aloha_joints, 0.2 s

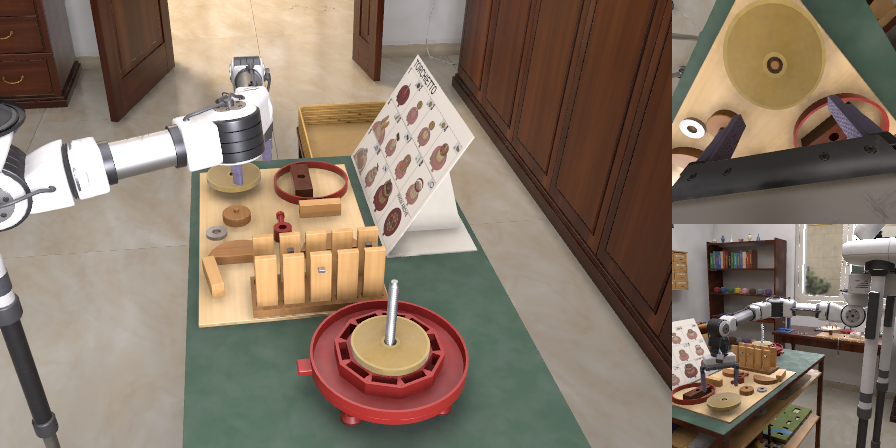R joints -15 93 -98 81 94 -82 125, 580 489 72, 1 1 -100, 49 87 1, 110. Torso joints 642. Base. Camera 679 -900 858, 5 83 -56, 100 -5 2
[-0.265, 1.631, -1.714, 1.413, 1.648, -1.432, 2.185, 1.00, 0.642, 0.000, 0.000, 0.000]

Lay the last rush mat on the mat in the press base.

[-0.278, 1.606, -1.726, 1.409, 1.625, -1.416, 2.197, 1.00, 0.642, 0.000, 0.000, 0.000]
